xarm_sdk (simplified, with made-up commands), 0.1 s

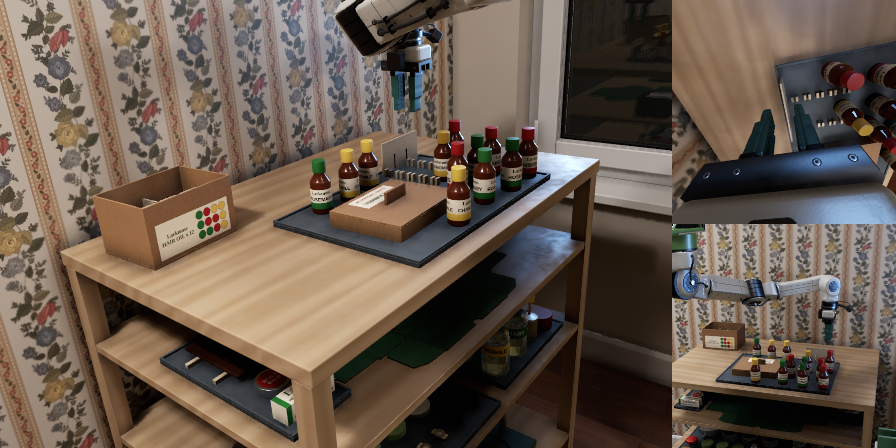R 825 -419 136, 1 0 -100, -100 -2 -1, 30. Base. Camera 50 644 412, 64 -67 -38, -74 -66 -8
arm.set_servo_cartesian([824.6, -419.0, 136.4, -179.6, -0.1, -89.0])
arm.set_gripper_position(270)
base.move(0.0, 0.0, 0.0)

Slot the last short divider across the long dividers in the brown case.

arm.set_servo_cartesian([824.0, -413.5, 128.9, -179.6, -0.1, -89.0])
base.move(0.1, 0.1, 0.0)
